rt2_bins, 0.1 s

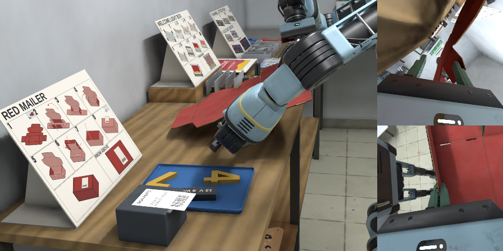R 317 -50 225, -24 48 -85, 97 16 -18, 3. L 460 168 99, 4 -100 -6, 45 -4 89, 66. Base. Camera 165 1534 541, 31 -90 -31, -95 -31 -6

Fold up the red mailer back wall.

0 128 128 128 128 128 128 255 130 120 130 121 127 127 102 128 128 128
